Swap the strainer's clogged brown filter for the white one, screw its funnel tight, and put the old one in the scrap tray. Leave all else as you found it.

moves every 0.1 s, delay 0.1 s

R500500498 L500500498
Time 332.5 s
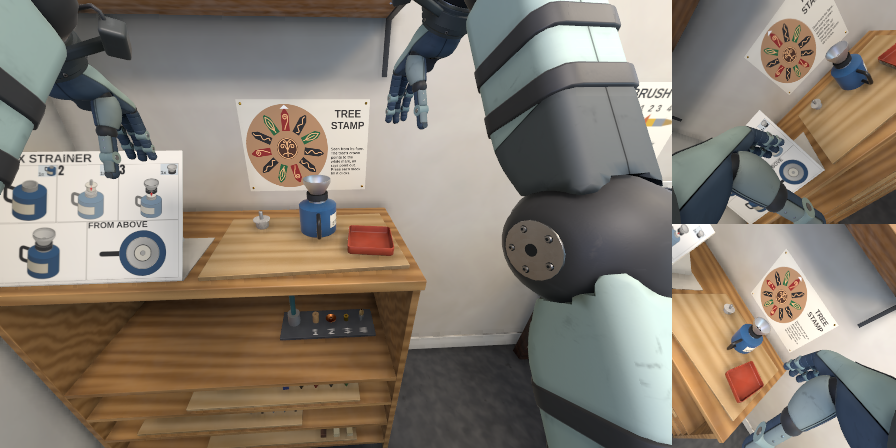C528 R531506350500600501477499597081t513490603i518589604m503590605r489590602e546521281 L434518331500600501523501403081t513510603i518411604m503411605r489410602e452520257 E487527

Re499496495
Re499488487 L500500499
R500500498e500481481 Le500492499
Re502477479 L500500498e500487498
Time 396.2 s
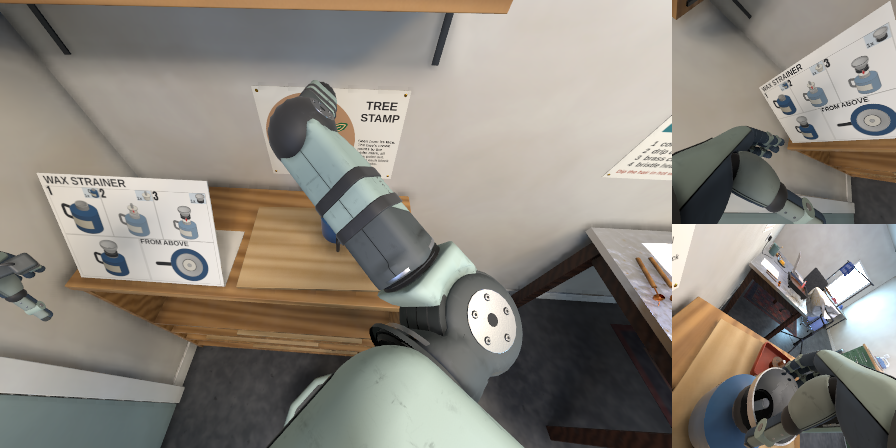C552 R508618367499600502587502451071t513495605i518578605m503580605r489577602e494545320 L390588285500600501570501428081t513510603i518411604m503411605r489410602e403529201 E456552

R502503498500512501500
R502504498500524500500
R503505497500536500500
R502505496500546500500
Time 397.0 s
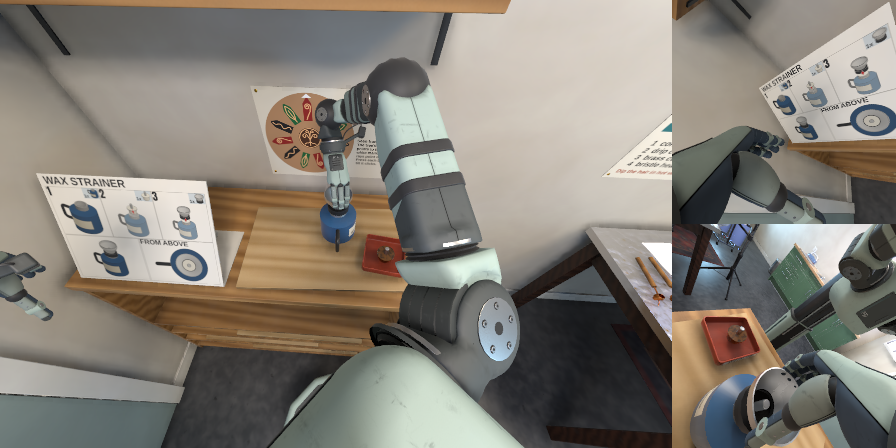C552 R508618366501600503505503400072t512494604i518577605m504580605r490577602e525538333 L389588285500600501570501428081t513510603i518411604m503411605r489410602e403529202 E456552

R497504496500559500500
R497504496499559500500
R496504497499560500500e539483486
R496503498499560500500
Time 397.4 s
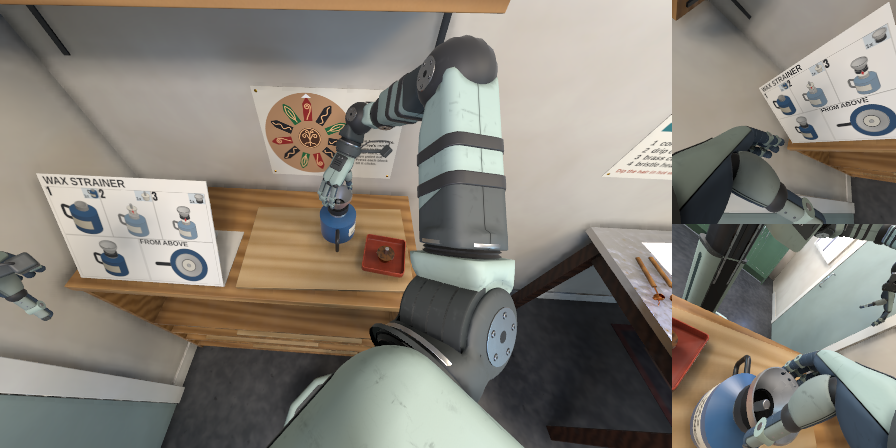C552 R506619365502600501428503430072t514494605i519577606m504580605r490577602e543532331 L389588285500600501570501428081t513510603i518411604m503411605r489410602e403529202 E456552

R496503499500559500500
R496504499500559500500
R496504500500559500500
R496504501499559500500
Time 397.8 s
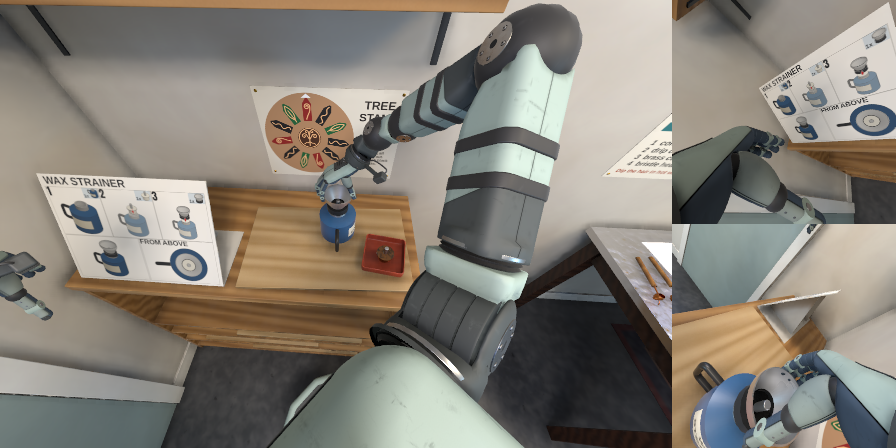C552 R505619365503600500400503508072t514493604i519577606m503579605r490576602e555523323 L389588285500600501570501428081t513510603i518411604m503411605r489410602e402529202 E456552

R497504502499559500500
R498504502500560500500
R499504502500556500500e461486493
R500504502500553500500e450490494
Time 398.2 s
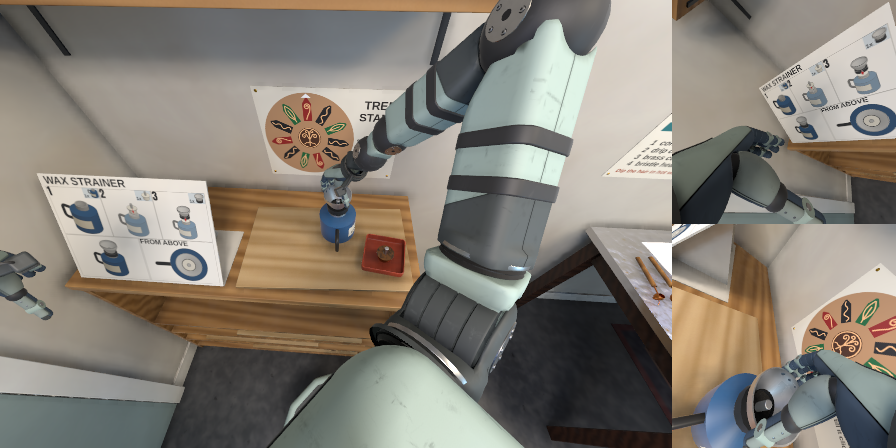C552 R504619366501600498441503581072t513493604i519577606m503579605r490576602e551516317 L389588285500600501570501428081t513510603i518411604m503411605r489410602e402529202 E456552

R501504502500552500500e440495494
R501504502500553499500e436501493
R502504502500555499500
R503504502501557500500
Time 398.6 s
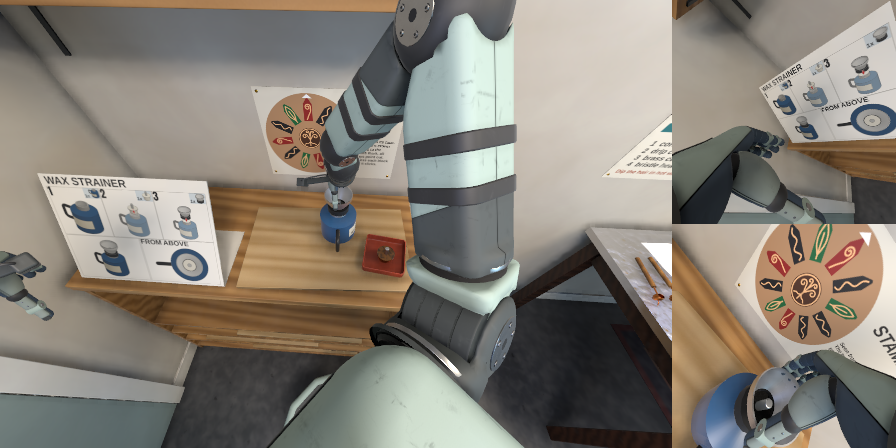C552 R504619368499600497512503599072t513494604i519577606m503579605r490577602e529513313 L389588285500600501570501428081t513510603i518411604m503411605r489410602e403529202 E456552

R504504502501559500500
R505504501500560500500
R505504500500560499500
R505504499500560499500
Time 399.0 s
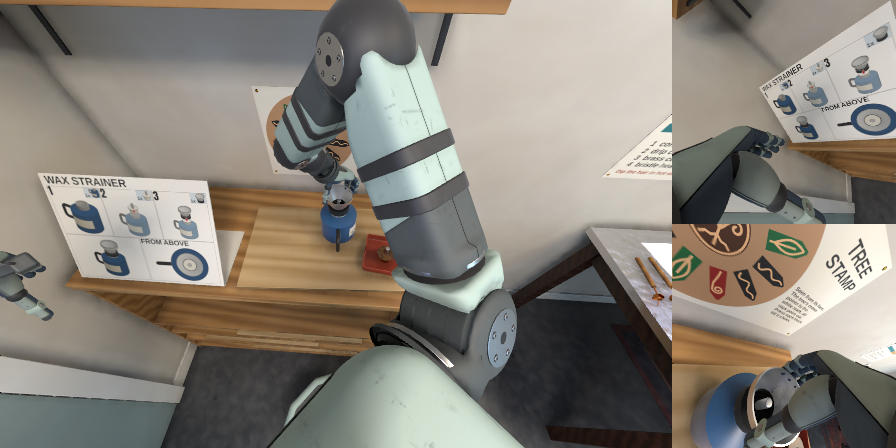C552 R506619369497600499582503557072t513494605i519577606m503579605r490577602e512519314 L390588285500600501570501428081t513510603i518411604m503411605r489410602e403529202 E456552

R505504498500560499500
R504504498500560500500
R504504497500558500500
R503503496500554500500t502519503i498493500
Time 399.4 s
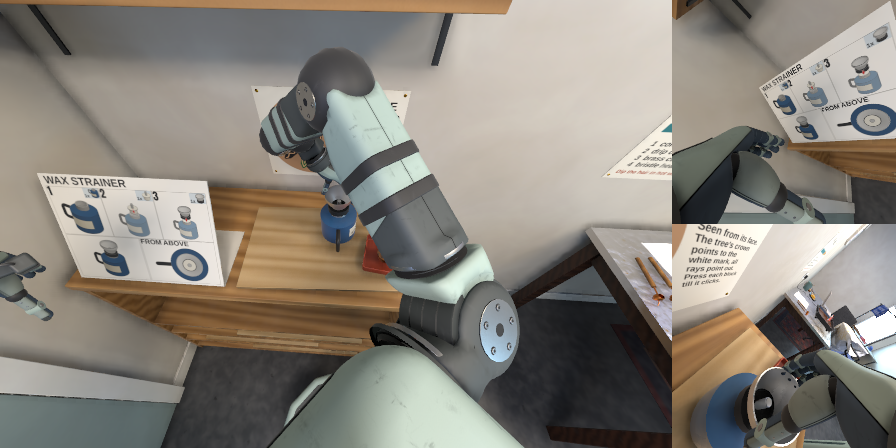C552 R507619368498600502597503475072t513494605i519577606m503580605r490577602e505532321 L390588285500600501570501428081t513510603i518411604m503411605r489410602e403529202 E456552

R502503496499547499500
R502504497499539500500
R501504497499527500500t500509502i500496500m500497500r500499500
R501503498499516500500t499499500i501499500m500499500r500499500
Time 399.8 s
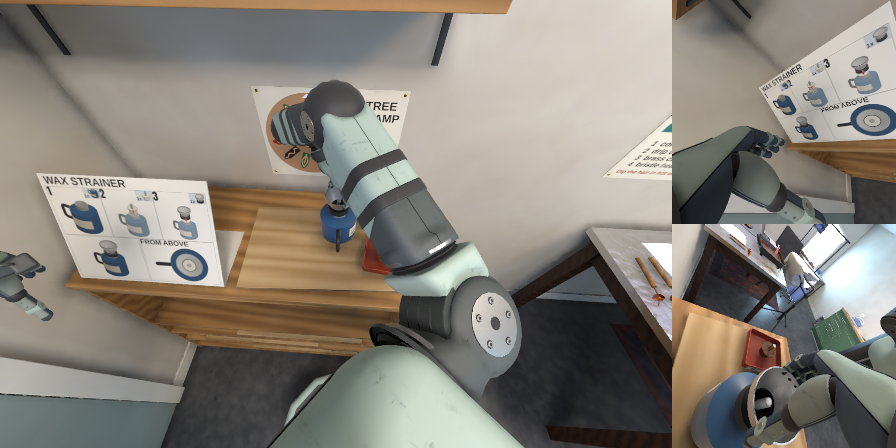C552 R508619367499600503564503423072t514495605i518578605m503580605r489577602e505542327 L390588285500600501570501428081t513510603i518411604m503411605r489410602e403529201 E456552

R501503498499507500500i501500500m501500500r500501500
Rt499500500m500501500
Rt501500500i500501500m500501500r500501500
Rm500501500r500501500
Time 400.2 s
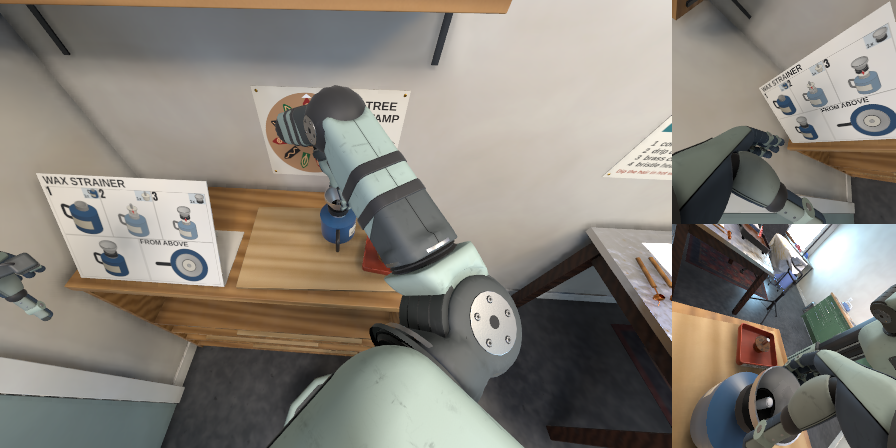C553 R508620366499600502557502418076t513492604i519579605m504581605r489579602e505545328 L390588285500600501570501428081t513510603i518411604m503411605r489410602e403529201 E456552

Rt500496498i499504501m500505500r500505500
Rt499491495i499512498m500510499r500511500
Rt499489494i499513496m500512497r500513498
Rt499494497r500511497
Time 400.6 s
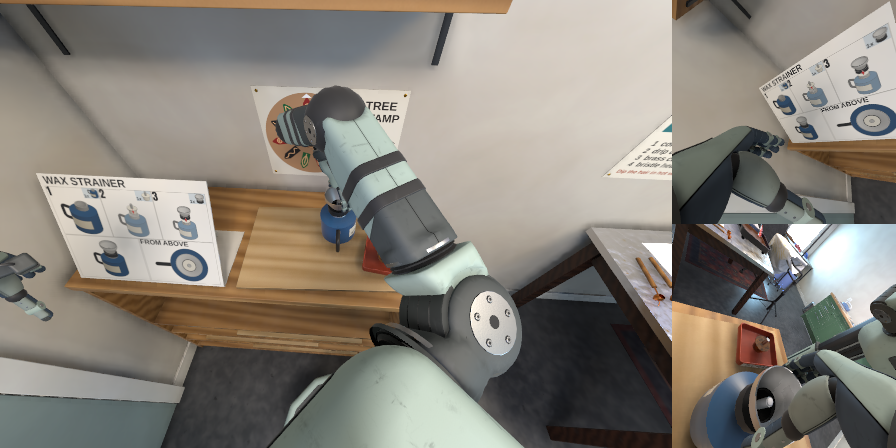C553 R508620366499600502557502418081t513486601i518588605m503589605r489587602e505545328 L390588285500600501570501428081t513510603i518411604m503411605r489410602e403529201 E456552

Rt501499500
R500499499500491499500t500502501m500501500
R499498499499479499500t500502501
R498497499499466500500
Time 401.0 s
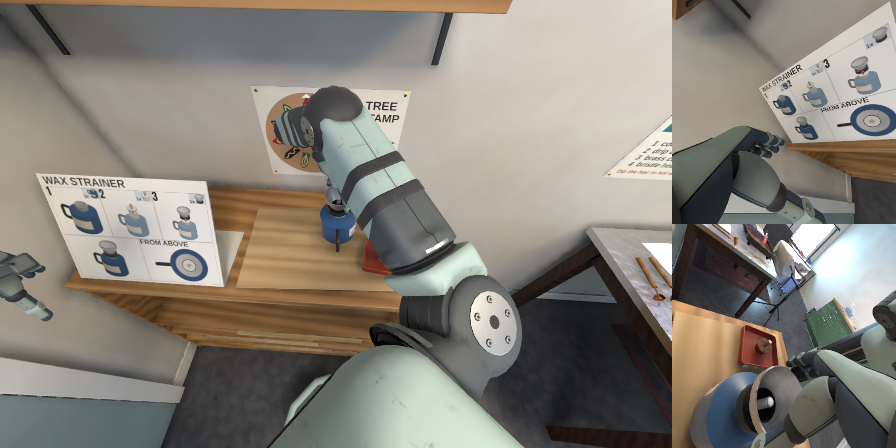C553 R508620366500600501564501423081t513484600i518594602m503595603r489595599e504545328 L390588285500600501570501428081t513510603i518411604m503411605r489410602e403529201 E456552

R498497499499456500500
R498498499500449500500
R499498499500445500500
R499499499500443500500
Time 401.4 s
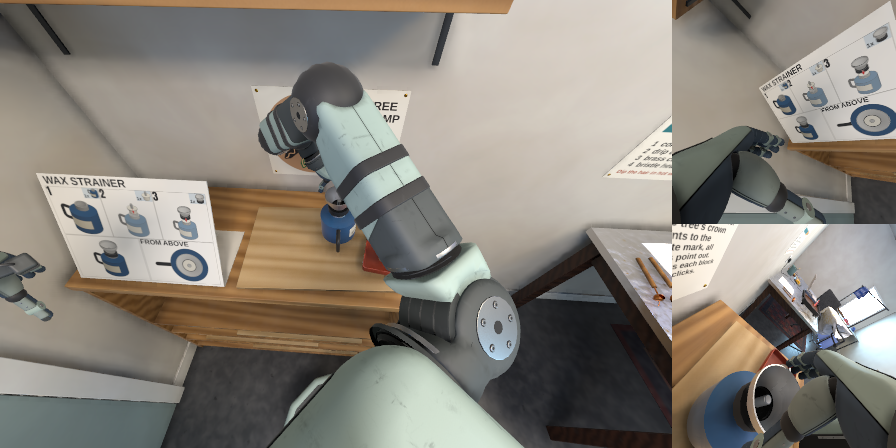C553 R507620367500600500598500478081t513484600i518594602m503595603r489595599e503536322 L390588285500600501570501428081t513510603i518411604m503411605r489410602e404529201 E456552

R499499499500442500500
R499499499501442501500
R499500499501442501500
R500500498500442501500
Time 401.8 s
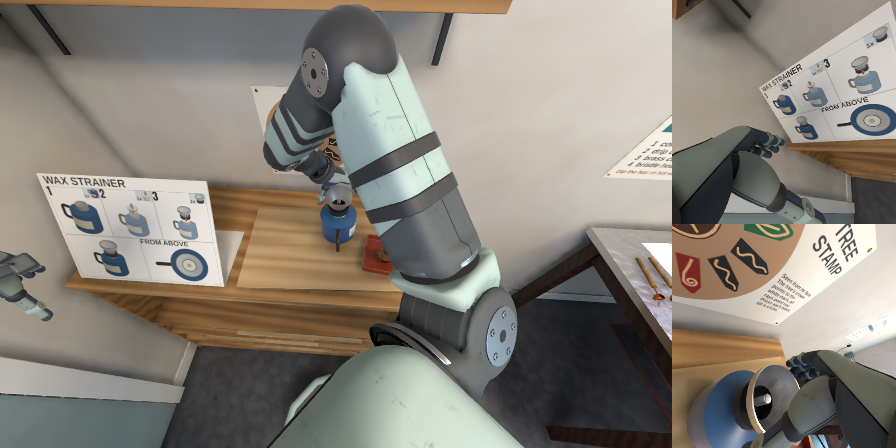C553 R506619367500600500580500560081t513484600i518594602m503594603r489595599e508522314 L390588285500600501570501428081t513510603i518411604m503411605r489410602e403529201 E456552

R500500498500443501500
R500499498500444501500
R500500498500444501500e540489500
R501500498500446501500e527492498
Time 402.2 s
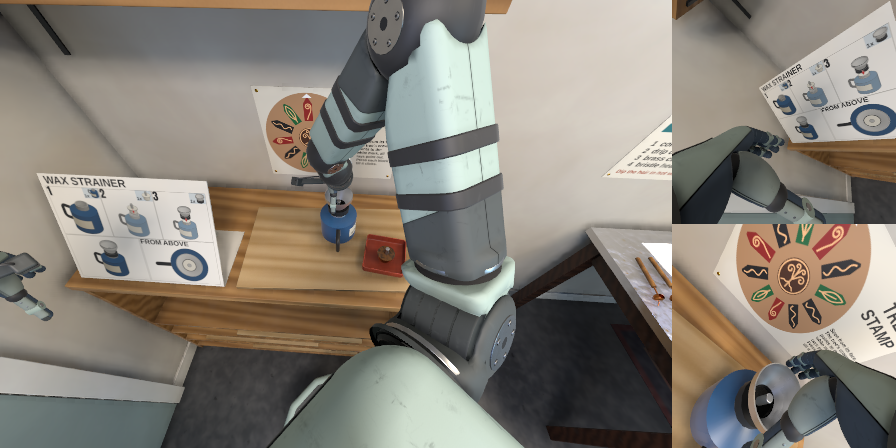C552 R505619366500600499510501600081t513484600i518594602m503594603r489595599e523513311 L390588285500600501570501428081t513510603i518411604m503411605r489410602e403529202 E456552

R501499498501447501500e515498501
R501498499501447501500e518505511
R502498499500445501500
R503499500500444501500
